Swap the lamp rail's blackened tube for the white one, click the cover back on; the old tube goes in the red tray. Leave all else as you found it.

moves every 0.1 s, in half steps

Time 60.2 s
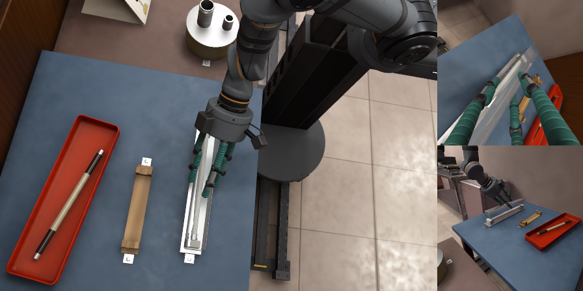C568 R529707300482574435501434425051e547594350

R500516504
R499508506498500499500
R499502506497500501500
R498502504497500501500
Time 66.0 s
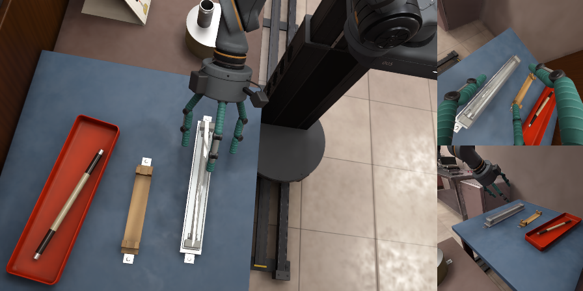C568 R528687312493573432492431428110e551577364

done
